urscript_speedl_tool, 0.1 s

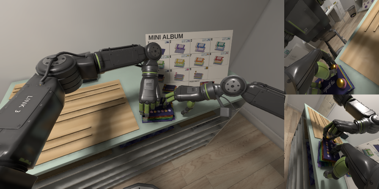R 138 422 327, -25 96 9, -93 -27 27, 67, tips 15 6 124, 23 88 125, 6 88 125, -10 40 66, -21 39 59. L 12 407 308, 2 100 -8, 9 8 99, 14, tips 16 -31 125, 23 -61 125, 6 -60 125, -10 -43 56, -22 -42 51. Base. Head 6 46. Camera 1271, 0 72 70, 100 0 0

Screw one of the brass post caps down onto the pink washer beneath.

speedl(in_tool([0.001, -0.004, -0.001, 0.00, 0.00, 0.00]), a=5) # right
rq_move(116) # right
set_thumb([0.000, 0.000, 0.000]) # right
set_index([0.000, 0.000, 0.000]) # right
set_middle([0.000, 0.000, 0.000]) # right
set_ring([0.000, 0.000, 0.000]) # right
set_little([0.000, 0.000, 0.000]) # right
speedl(in_tool([0.000, -0.001, -0.003, -0.09, 0.00, -0.17]), a=5) # left
rq_move(213) # left
set_thumb([-0.010, 0.023, 0.002]) # left
set_index([0.000, -0.020, 0.011]) # left
set_middle([0.000, -0.031, 0.001]) # left
set_ring([0.000, 0.000, 0.000]) # left
set_little([0.000, 0.000, 0.000]) # left
set_base([0.000, 0.000, 0.00])
set_head([0.00, 0.00])
